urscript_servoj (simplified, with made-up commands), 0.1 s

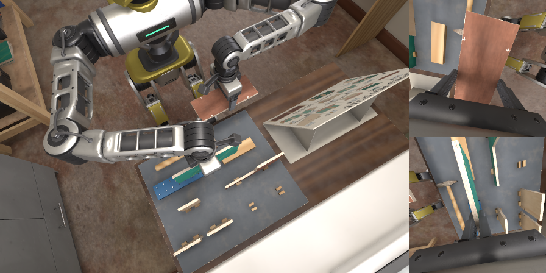R joints 93 19 -87 84 -87 95 -25, 475 -50 191, 0 0 -100, 100 1 0, 8. L joints 95 42 -89 132 -84 91 1, 302 117 175, 0 0 -100, -100 0 0, 86. Torso joints 384. Base. Camera 621 -86 806, -33 11 -94, 47 88 -6
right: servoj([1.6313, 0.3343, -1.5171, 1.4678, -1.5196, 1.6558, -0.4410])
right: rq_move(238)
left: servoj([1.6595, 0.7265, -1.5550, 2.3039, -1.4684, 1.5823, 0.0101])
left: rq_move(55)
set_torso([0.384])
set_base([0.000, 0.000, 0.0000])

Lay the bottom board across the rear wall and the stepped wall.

right: servoj([1.6012, 0.1596, -1.5382, 1.3180, -1.5516, 1.6175, -0.4195])
right: rq_move(255)
left: rq_move(78)
set_base([0.000, 0.000, -0.0004])
